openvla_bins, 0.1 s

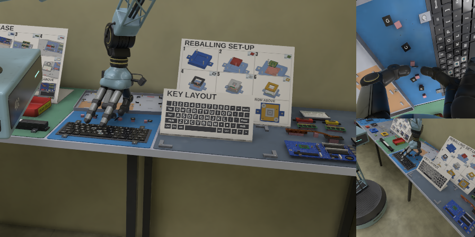R -213 -9 1357, -8 95 30, -42 24 -87, 22, tips 0 -24 158, 30 125 157, 0 21 160, -30 125 156. Camera 501, 6 -93 -35

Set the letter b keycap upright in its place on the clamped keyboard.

128 129 129 128 128 128 37 128 128 128 128 128 128 128 128 128 128 128 128
